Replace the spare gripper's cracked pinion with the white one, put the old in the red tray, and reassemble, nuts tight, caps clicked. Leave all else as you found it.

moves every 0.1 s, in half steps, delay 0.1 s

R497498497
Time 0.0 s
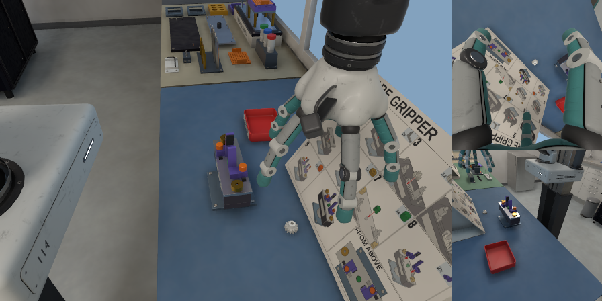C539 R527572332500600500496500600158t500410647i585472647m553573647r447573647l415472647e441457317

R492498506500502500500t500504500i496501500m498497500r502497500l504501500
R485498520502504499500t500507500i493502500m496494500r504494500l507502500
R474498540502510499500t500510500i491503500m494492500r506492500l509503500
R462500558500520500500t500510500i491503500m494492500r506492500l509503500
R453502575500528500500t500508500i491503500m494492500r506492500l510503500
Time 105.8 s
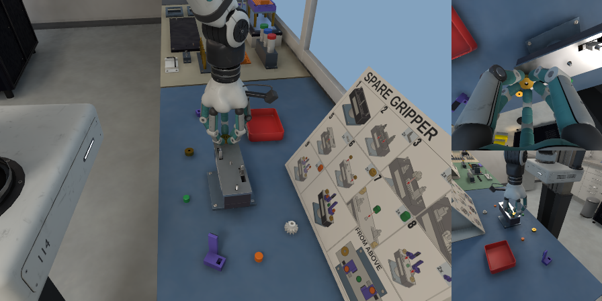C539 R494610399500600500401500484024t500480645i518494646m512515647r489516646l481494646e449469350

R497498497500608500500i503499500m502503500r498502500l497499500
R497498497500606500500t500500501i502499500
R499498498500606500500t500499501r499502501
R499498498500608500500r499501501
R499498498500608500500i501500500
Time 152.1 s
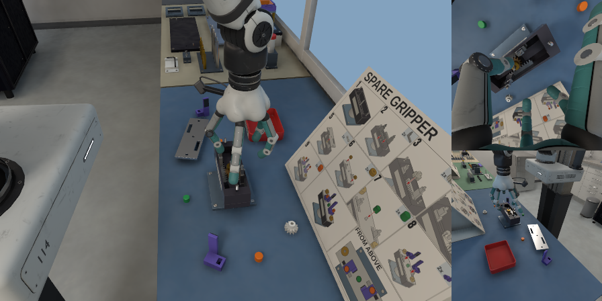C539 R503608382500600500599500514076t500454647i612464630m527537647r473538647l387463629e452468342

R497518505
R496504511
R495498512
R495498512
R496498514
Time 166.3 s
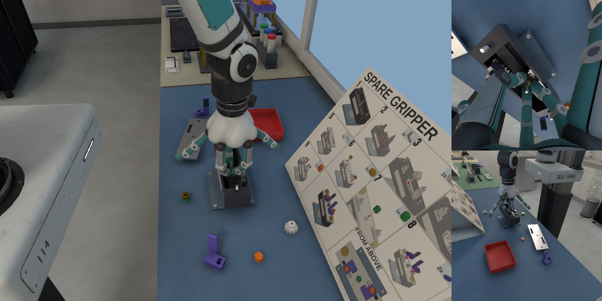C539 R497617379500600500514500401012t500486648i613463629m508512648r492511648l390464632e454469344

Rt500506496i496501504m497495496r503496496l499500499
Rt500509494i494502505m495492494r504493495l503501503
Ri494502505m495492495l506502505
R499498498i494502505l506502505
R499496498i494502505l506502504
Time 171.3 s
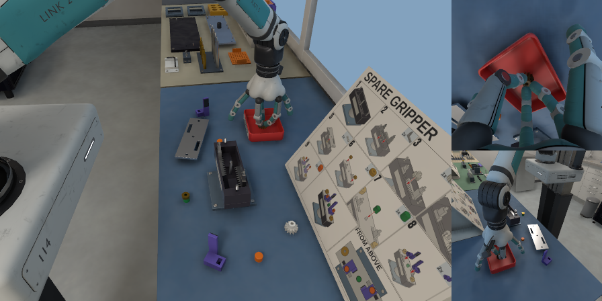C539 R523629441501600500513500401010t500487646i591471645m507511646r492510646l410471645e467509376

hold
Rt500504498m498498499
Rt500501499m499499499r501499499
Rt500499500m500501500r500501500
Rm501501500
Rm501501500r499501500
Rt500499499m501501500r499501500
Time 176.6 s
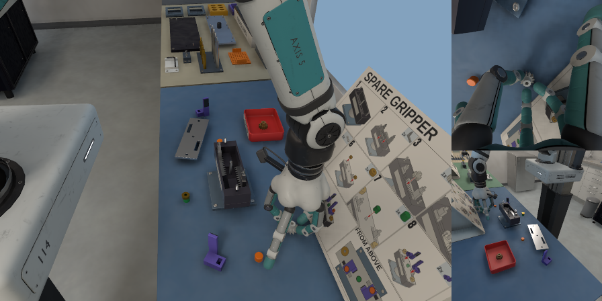C539 R528630350500600500597500476022t500481647i608465634m511516646r489515646l388464629e476481333

Rt500505500m497496500r503497500
Rt500505500m497496500r503496500
Rt500505500m497496500r503496500
Rt500505500m497496500r503496500
Rt500501499m499499499r500499499
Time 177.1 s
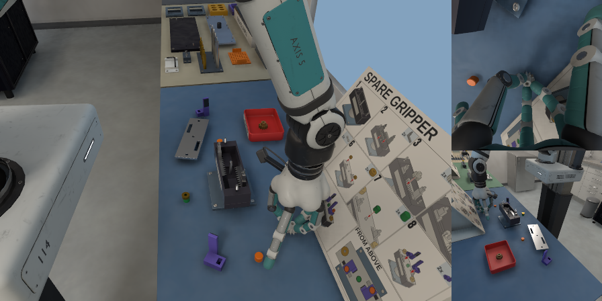C539 R528630350500600500597500476011t500488648i608465633m508511648r492511647l388464629e476481333

Rt500505497i503499497m498497498r502497498l501500501
Rt500507495i500499500m497495496r503496496l504501504
Ri498501502r503496497l506502505
Rt500506497i497501503l506502505
Ri496502503l506502505
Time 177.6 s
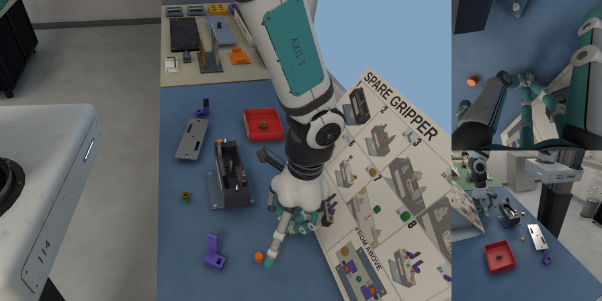C539 R528630350500600500597500476010t500489646i606465635m508511646r492511646l393465634e476481333

R499494498i496501503l506502505
R499486498i497501502r504496498l506502504
R496474501500502500500i496501503l506502504
R490464506500508500500
R480452517500520500500i497501502m496496498l505502503
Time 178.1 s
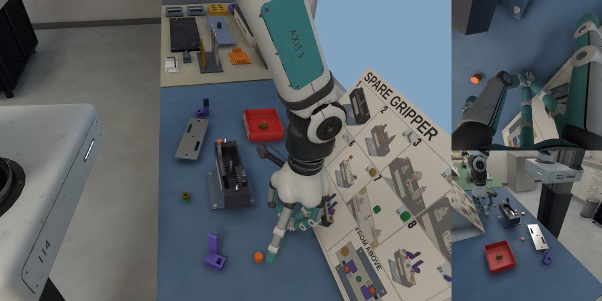C539 R528625351500600500596500474010t500488647i601467639m508511646r493511647l401468640e473478332

R466440528500536500500i499500500
R454430538500548500500
R446428545500560500500i498501501l503501501
R443430547500568500500i496501502
R440432550501570502500
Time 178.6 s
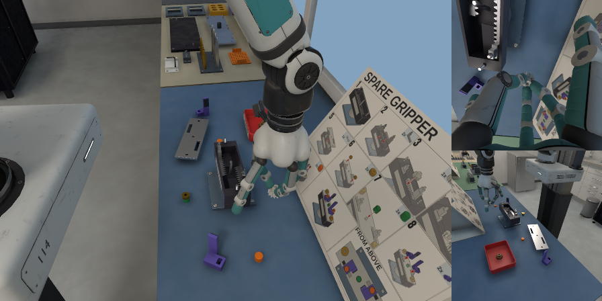C539 R516608362501600500574499433010t500489647i597468641m508511647r492511647l407470643e457467333

R440438553501570502500i496501502
R438446554501566502500
R441462552500558500500
R448482544500544500500
R462504532501532502500
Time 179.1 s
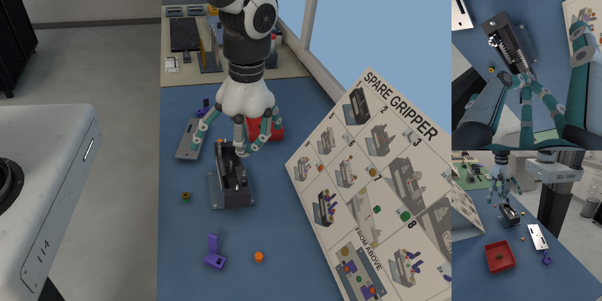C539 R500596376501600499528499404010t500489647i594469643m508511647r492511647l407470643e443461334

R475528521501526502500
R485540510501518502500
R493536504
R497524500502502499500
hold
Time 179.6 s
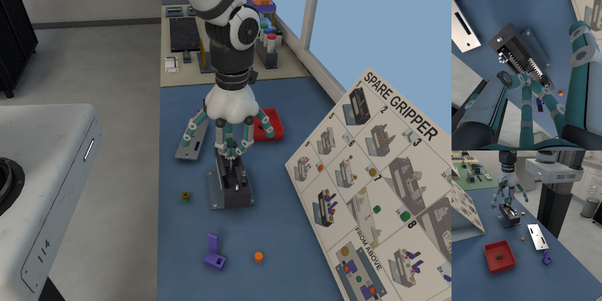C539 R497605379500600500515500401010t500489647i594469643m508511647r492511647l407470643e446463338

hold
R499498498500500500500
hold
hold
R499504498497494497500m496495497r504496497
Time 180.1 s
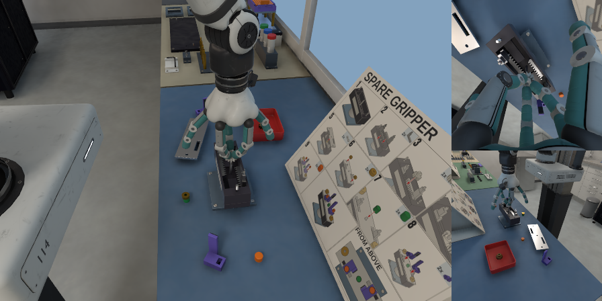C539 R497605379500600500514500401010t500489647i594469643m508511647r492511647l407470643e446463339

R497512500495490497500
R497514500495492497500
R499510498
R497508497
R497506497
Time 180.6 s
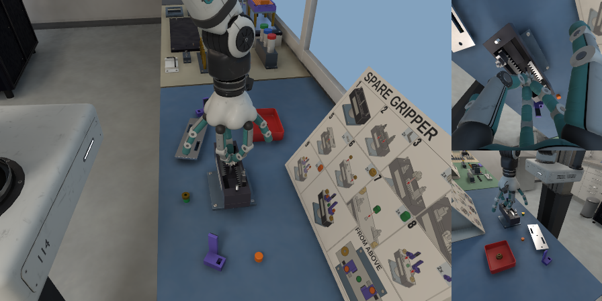C539 R497608379502600497519496402010t500488647i594469643m508511647r493511647l407470643e448465341

R497504497
hold
hold
hold
R499508498
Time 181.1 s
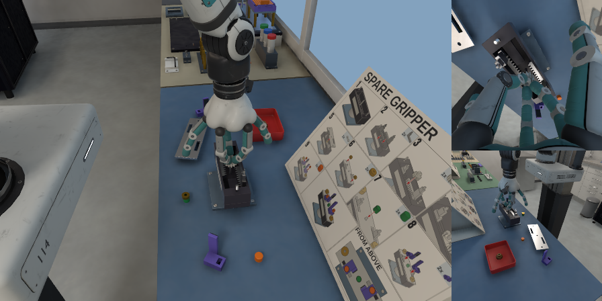C539 R497609379502600497519497402010t500488647i594469643m508511647r493511647l407470643e448465341

R499518498
R499522498
R497522497
R497516497500494500500
R497508497500490500500
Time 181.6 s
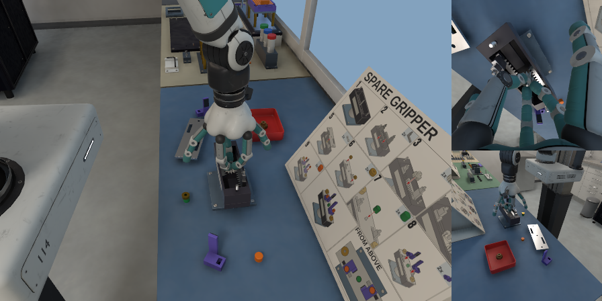C539 R497615379502600497521496402009t500488647i594469643m508511647r493511647l407470643e451468344

R499502498502504499500
R499502498502518499500
R497502497500506500500
R499502498500488500500
R499504498500490500500
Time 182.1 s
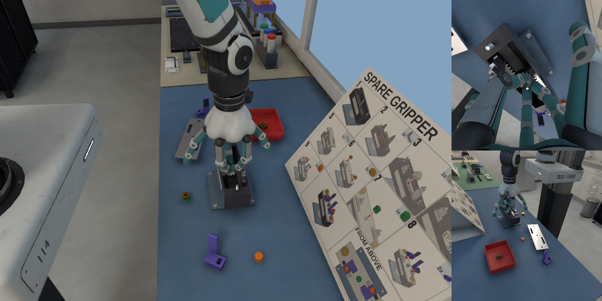C539 R497616379503600497520497402010t500488647i594469643m508511647r493511647l407470643e452468344

R497506497500502500500
R497508497
R499508498
R499504498
hold
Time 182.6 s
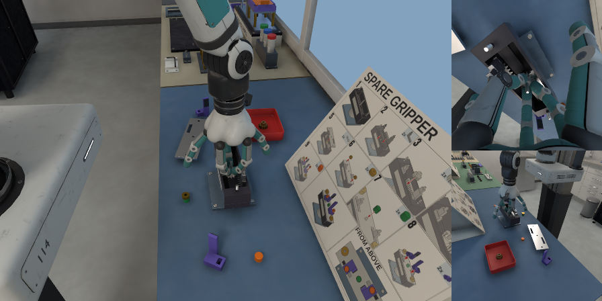C539 R497617380502600497519497402009t500489647i594469643m508511647r493511647l407470643e453469345

Rt500504498m496494496
hold
Rt500503498m497496497r503497497
Rt500501499m499499499r501499499
R497498497t500499500m500501500r500501500
Rm500501500r500501500
Rt500499500m500501500r499501500
Rm501501500r499501500
Rt500497500m502503500r498503500
Rt500492500i506498496m504505500r496505500l493498496
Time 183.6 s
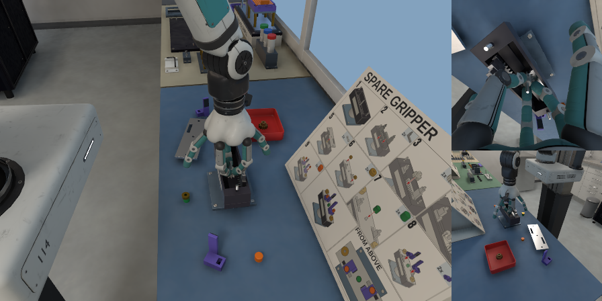C539 R497618379502600497520497402015t500486647i594469643m509513647r491513646l407470643e453469345

Rt500492500i512496493m504505500r496505500l489496493
Ri515496490m504505500l488496493
Ri511497491r496504501l490497493
R499496498m504504501l492497493
R500486497504500502500i505498495m505504502r496503502l493498494
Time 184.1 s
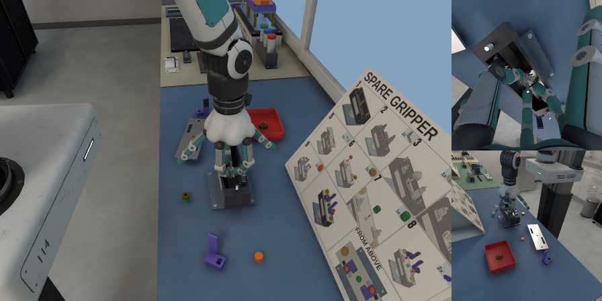C539 R497617379502600497520496402026t500478647i607465634m511517645r489517646l393465633e453469345

R500472497507500505500r496502502
R499462496r498501501
R497458497m500499500r501499500
R495460497500496500500i502499498m498498500r501499499
R489462496500490500500
